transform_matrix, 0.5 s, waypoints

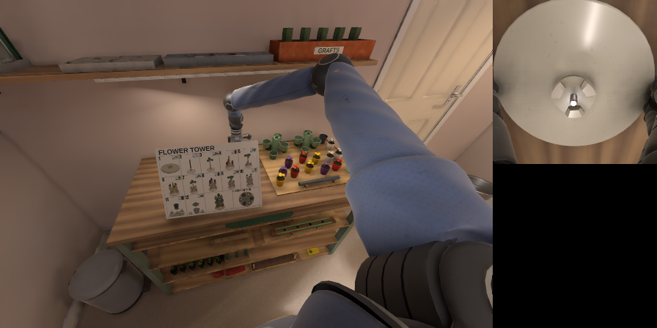R 907 -341 14, 0 0 -100, -96 29 0, 152, tips 0 -104 169, 15 101 172, -15 100 172. Base. Head -25 39. Camera 135 -42 648, 70 -33 -64, -42 -91 0
matrix: -0.294 -0.956 0.003 0.907 -0.956 0.294 -0.003 -0.341 0.002 -0.004 -1.000 0.014; gripper: 0.152; thumb: 0.000 -0.104 0.169; index: 0.015 0.101 0.172; middle: -0.015 0.100 0.172
base: 0.000 0.000 0.000
head: -0.436 0.682

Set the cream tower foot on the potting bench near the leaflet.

matrix: -0.346 -0.938 0.036 0.909 -0.938 0.347 0.010 -0.326 -0.022 -0.030 -0.999 0.034; thumb: 0.000 -0.079 0.180; index: 0.015 0.085 0.178; middle: -0.015 0.083 0.179
head: -0.434 0.682
